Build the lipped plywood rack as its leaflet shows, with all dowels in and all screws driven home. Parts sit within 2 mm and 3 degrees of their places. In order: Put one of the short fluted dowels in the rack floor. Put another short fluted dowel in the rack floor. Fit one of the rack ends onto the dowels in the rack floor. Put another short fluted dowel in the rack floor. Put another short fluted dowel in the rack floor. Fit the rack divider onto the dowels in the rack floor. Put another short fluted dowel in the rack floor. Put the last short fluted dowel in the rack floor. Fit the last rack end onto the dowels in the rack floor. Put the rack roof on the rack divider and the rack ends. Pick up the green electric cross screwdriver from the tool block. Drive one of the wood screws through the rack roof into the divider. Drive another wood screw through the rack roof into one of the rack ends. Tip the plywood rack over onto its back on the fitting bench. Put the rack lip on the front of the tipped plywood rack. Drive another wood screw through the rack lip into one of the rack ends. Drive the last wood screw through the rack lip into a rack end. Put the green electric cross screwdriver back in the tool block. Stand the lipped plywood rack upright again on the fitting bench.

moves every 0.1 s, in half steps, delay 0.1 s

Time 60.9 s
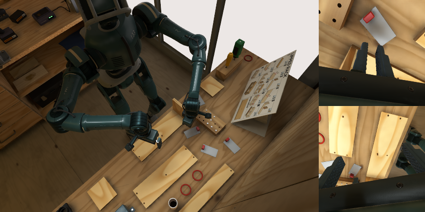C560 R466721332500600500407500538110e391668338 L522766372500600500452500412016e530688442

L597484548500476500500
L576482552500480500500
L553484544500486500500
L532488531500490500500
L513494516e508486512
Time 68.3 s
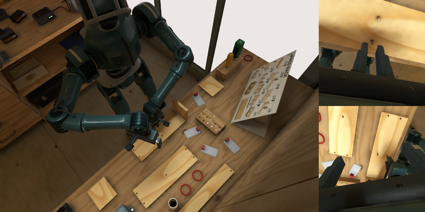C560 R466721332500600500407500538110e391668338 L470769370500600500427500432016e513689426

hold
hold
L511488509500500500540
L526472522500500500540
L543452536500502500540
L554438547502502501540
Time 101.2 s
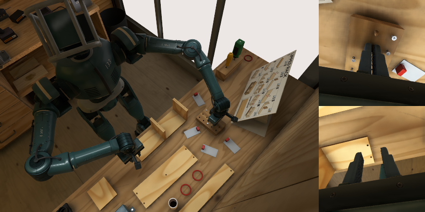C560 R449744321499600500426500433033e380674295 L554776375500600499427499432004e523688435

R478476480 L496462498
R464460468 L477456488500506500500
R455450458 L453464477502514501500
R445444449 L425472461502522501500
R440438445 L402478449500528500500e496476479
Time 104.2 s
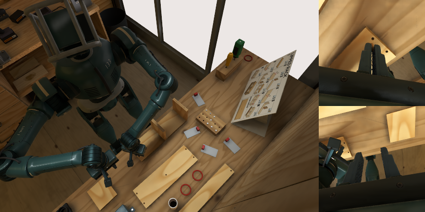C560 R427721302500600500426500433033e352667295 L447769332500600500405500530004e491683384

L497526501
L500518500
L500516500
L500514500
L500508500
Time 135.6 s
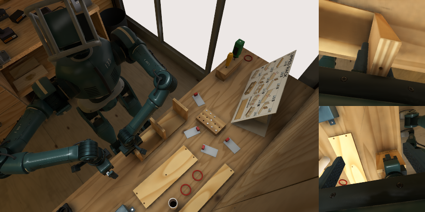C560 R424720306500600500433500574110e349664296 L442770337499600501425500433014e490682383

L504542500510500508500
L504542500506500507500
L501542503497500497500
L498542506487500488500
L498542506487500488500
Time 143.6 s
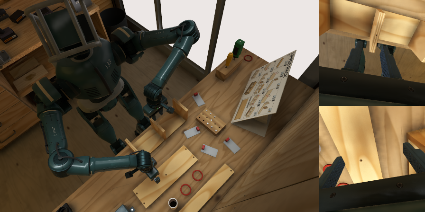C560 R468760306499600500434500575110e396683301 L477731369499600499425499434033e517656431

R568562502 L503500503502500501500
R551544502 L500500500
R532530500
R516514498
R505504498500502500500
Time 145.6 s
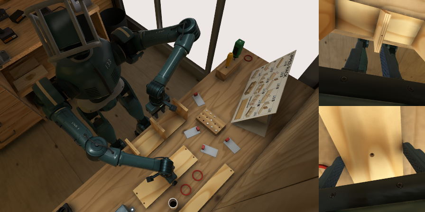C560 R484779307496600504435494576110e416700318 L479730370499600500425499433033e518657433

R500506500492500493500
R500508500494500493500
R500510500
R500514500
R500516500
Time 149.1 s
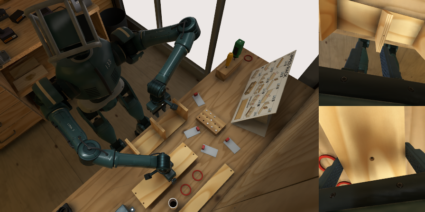C560 R484771307500600499432501573109e413694313 L481729372499600500425499433033e518657435

R502434501500466500500 L561452557e504498590
R502416501500454500500 L570444567e499500603
R500400500502446501500 L574440572
R501386498502440501500 L576438572
R501380498500436500500 L574440572
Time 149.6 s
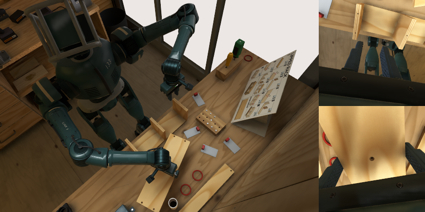C560 R484750307500600500408500540109e410684310 L499714388499600499425499433033e519658459

R500376500500434500500 L570444566
R500376500500432500500 L563450558
R498380504500432500500 L547464543
R497388512500432500500 L530476527
R494416541500432500500 L514488512e495494507
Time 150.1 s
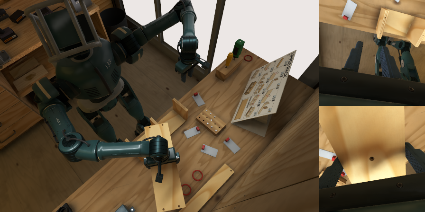C560 R484717307500600500403500476109e409669310 L515702403499600499425499433033e516664476

R489448575500432500500 L505496504
R484476602500432500500e493478501
R483490616500432500500e496480505
R482496622500432500500
R480496622500432500500
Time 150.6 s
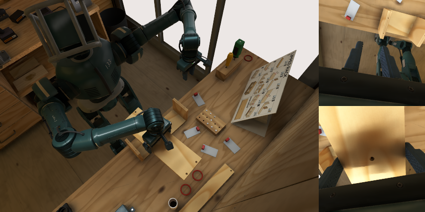C560 R480708331500600499437500422109e407661312 L516701404500600500425500433033e515663477

R480496622503432499500
R481502620503432499500
R483520603500432500500
R488542582500432500500
R494574547500432500500
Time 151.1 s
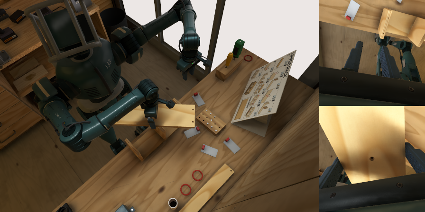C560 R474712363500600500505500400109e414662317 L516701404500600500426500433033e515663477

R497600518500434500500
R498606504500440500500
R500596500500446500500
R500578500500456500500
R499562502500466500500
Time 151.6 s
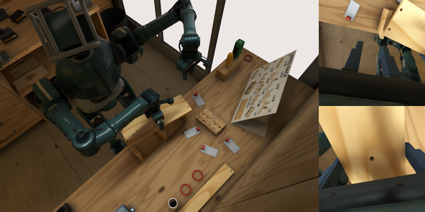C560 R474736365500600501553500415109e417675316 L516701404500600500426500433033e515663477

R499542502500476500500
R500526500500484500500
R500510500
hold
R498498499500500500500
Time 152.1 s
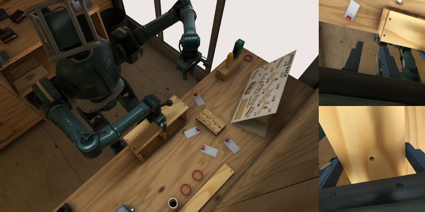C560 R474745366500600501567501425109e417681316 L516701404500600500426500433033e515663477

hold
hold
R500506500500498500500
R501516498500496500500
R501518498
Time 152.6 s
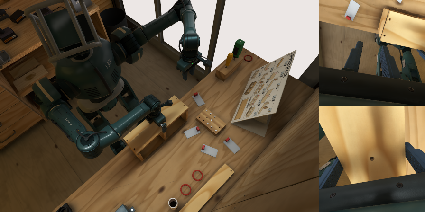C560 R474747365500600501568501427109e417682316 L516701404500600500426500433033e515663477

R501514498
R500506500 L500500500500502500500
L500500500
hold
hold
R500498500
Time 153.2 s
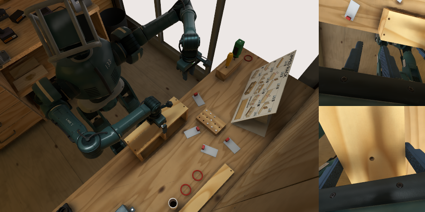C560 R474749365500600501568501427109e418683316 L516701404500600500425500434033e515663477

hold
hold
hold
R500500500500500500514
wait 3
R500494500
R500488500
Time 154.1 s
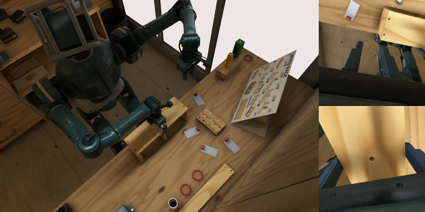C560 R474749365500600500568500427110e418683316 L516701404500600500425500434033e515663477

R500480500
R500476500
R500470500
R500462500
R500462500
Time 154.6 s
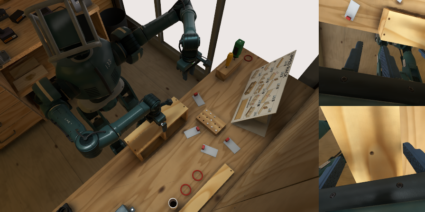C560 R474743365500600501568500427110e417680316 L516701404500600500425500434033e515663477

R499468502
R500482500
hold
R500500500
hold
E502500
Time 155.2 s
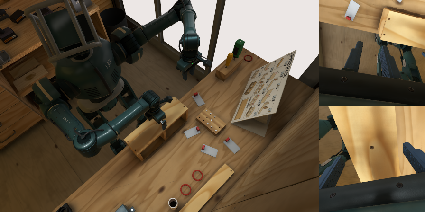C560 R474737365500600500568500427110e417677316 L516701404500600500425500434033e515663477

E519500
E545500
E569500
E575500
E558500
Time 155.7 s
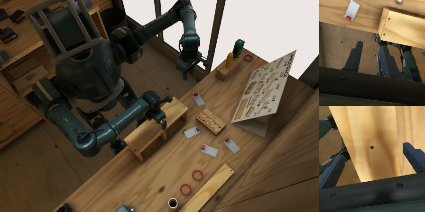C560 R474737365500600500568500427110e417677316 L516701404500600500425500434033e515663477

hold
hold
hold
hold
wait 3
B500503500
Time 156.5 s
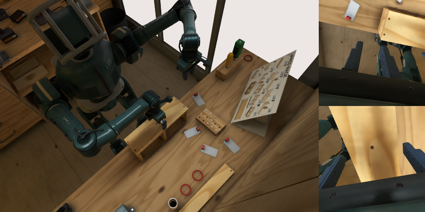C560 R474737365500600500568500427110e417677316 L516701404500600500425500434033e515663477

B499511501
B499519502
B499524503
B499524503
B499520502
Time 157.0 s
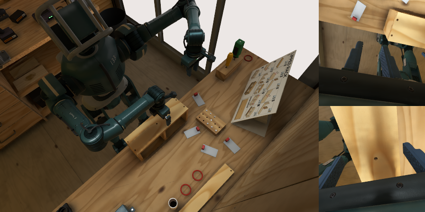C560 R481737372500600500569500427110e422677321 L522701411500600500425500433033e520663483

B499511501
hold
hold
hold
hold
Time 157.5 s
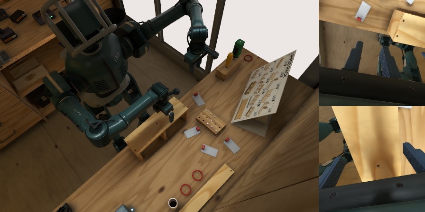C560 R483737375500600500569500427110e427677325 L525701414500600500426500433033e523663487

hold
hold
hold
L507502504500492500530
L516502509500484500500
L526504516500474500500
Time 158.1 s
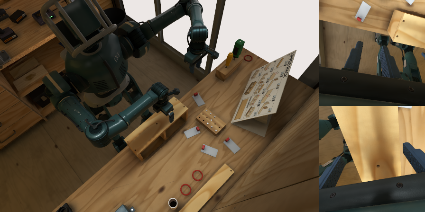C560 R483737375500600500569500427110e426677325 L526701414500600500427500432037e523663487

L535506521500466500500
L546508529500456500500
L554510533500446500500
L564510537500438500500
L568510541500432500500
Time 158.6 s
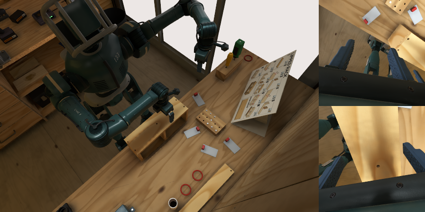C560 R483737375500600500569500427110e426677325 L536703421500600500456500410063e522668492

L569512543500430500500
L569512543500430500500
L572512543500430500500e496502507
L571512541500432500500
L569510543501432499500
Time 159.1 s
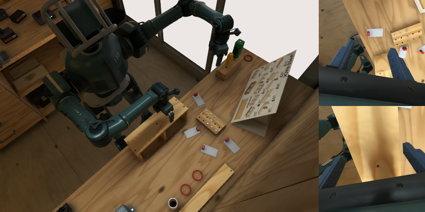C560 R483737375500600500569500427110e426677325 L555706432499600500520500402063e521671496

L569512543501430499500
L571512541500430500500
L571510541500430500500
L569510543501430499500
L568512544501430499500
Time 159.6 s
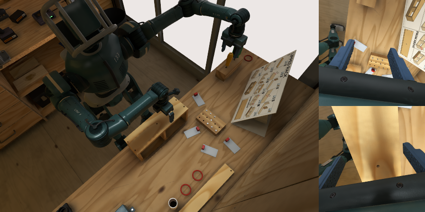C560 R483737375500600500569500427110e426677325 L574709444499600500576501435063e522671494

L561514549500432500500
L550516555500432500500e503494491
L539520564500430497500
L532522571500430497500
L530524574500432500500
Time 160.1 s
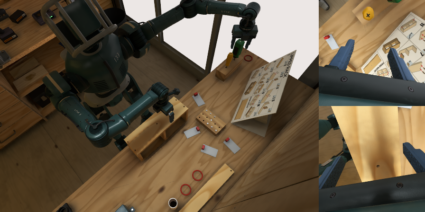C560 R483737375500600500569500427110e426677325 L589713458500600500600500495063e523671491

L528524573500434500500
L525522564500438500500
L520518557500446500500
L517514546501456499500
L515512536501464499500
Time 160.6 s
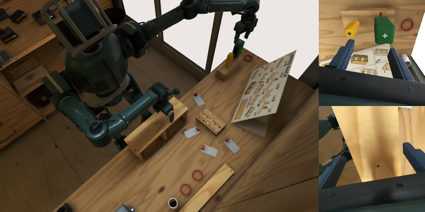C560 R483737375500600500569500427110e426677325 L596719477500600499585501552063e523673491

L511508527500476500500
L506504517500486500500
L503502508500492500500
hold
hold
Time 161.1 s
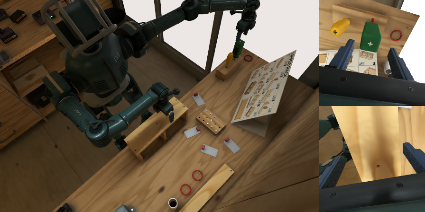C560 R483737375500600500569500427110e426677325 L599721483500600500572500569063e524673490

hold
hold
hold
L499500499
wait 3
L501520496
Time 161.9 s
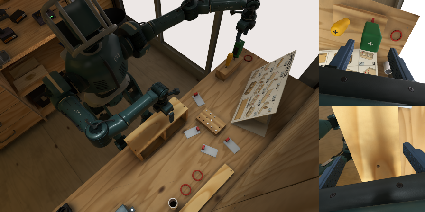C560 R483737375500600500569500427110e426677325 L599721483500600500572500569063e524673490

L501542493
L501562496
L501574499
L501580499501500499500
L501576499
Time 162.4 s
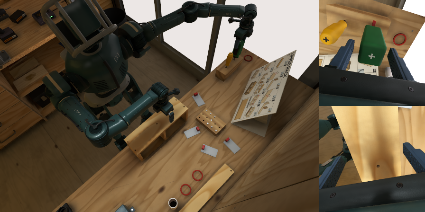C560 R483737375500600500569500427110e426677325 L599736482500600500572500569063e524677491

L501560499500500500500
L501540501
L500520500
L500506500
hold
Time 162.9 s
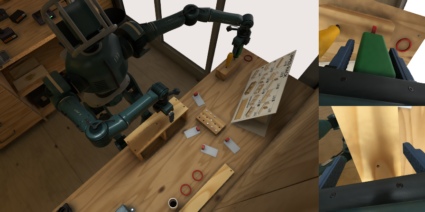C560 R483737375500600500569500427110e426677325 L599748482500600500572500569063e525681490

hold
L500500500500500500460
L500500500500500500460
L500500500500500500460
L500500500500500500460
L500500500500500500460
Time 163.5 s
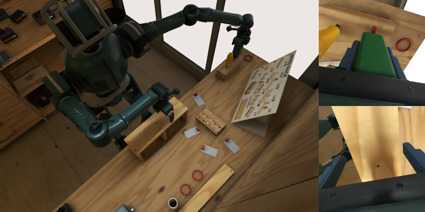C560 R483737375500600500569500427110e426677325 L599748482500600500572500569042e525681490

L501500501500500500490
L500500500500500500490
L500500500501500499490
hold
hold
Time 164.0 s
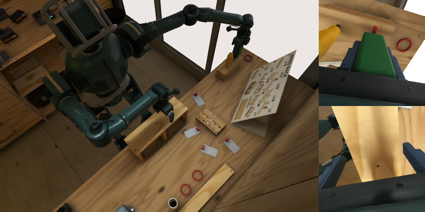C560 R483737375500600500569500427110e426677325 L599748482500600500572500569042e525681490

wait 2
L501482501
L501462501
L500446500500500500500
L497438500
L499436499
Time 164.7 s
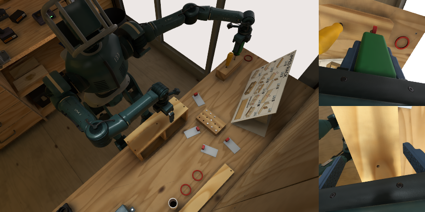C560 R483737375500600500569500427110e426677325 L599741482500600500572500569042e525680491

L499440499
L499450499
L500462500
L500478500
hold
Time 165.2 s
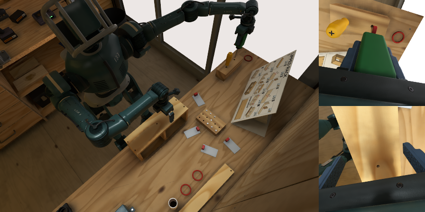C560 R483737375500600500569500427110e426677325 L599727482500600500572500569042e524676490

hold
hold
L498494479500504500500
L497490453500512500500
L496484422500520500500
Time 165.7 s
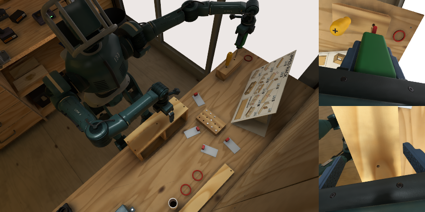C560 R483737375500600500569500427110e426677325 L599726479500600500574500568042e524676490

L495480400500524500500
L493476384500526500500e515478457
L493476379500528500500e518476446
L491476377500530500500e516480439
L486480377500530500500e513482439
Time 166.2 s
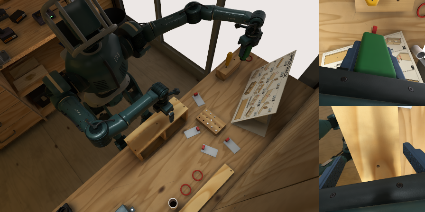C560 R483737375500600500569500427110e426677325 L597721450500600501588500548042e528671481

L472490381500530500500e508488453
L453498386500532500500e503490470
L435510396500532500500e501494487
L426516404497530500500
L420522409499528501500
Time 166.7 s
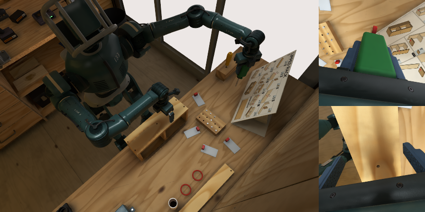C560 R483737375500600500569500427110e427677325 L583722417500600501598500518042e530668470

L416524411499528501500
L415524410500530500500
L418524410500530500500e503492462
L418522410500530500500
L418522412499528501500
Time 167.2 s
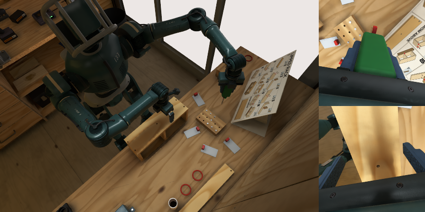C560 R483737375500600500569500427110e426677325 L563728395500600501600500493042e530668464

L423522418499526501500
L432520429500524500500
L450512445499518499500
L468506464500512500500
L485502484
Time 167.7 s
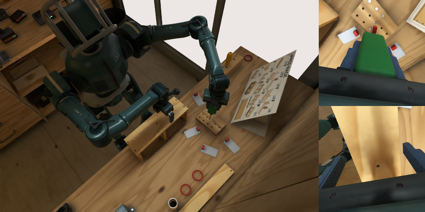C560 R483737375500600500569500427110e427677325 L545734376500600500596500472042e531668450

L496500496
hold
hold
hold
L500508497
L501518496
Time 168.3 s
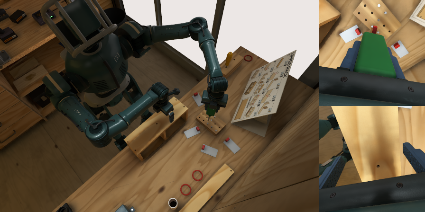C560 R483737375500600500569500427110e426677325 L544734375500600500596500471042e530668448

L501520496
L500514497
hold
L500500500
hold
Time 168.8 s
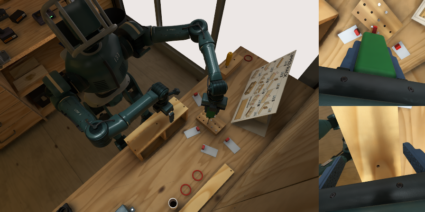C560 R483737375500600500569500427110e426677325 L544738374500600500596500471042e531670447

hold
L500502500
L500506500
L500510500
L500508500
hold
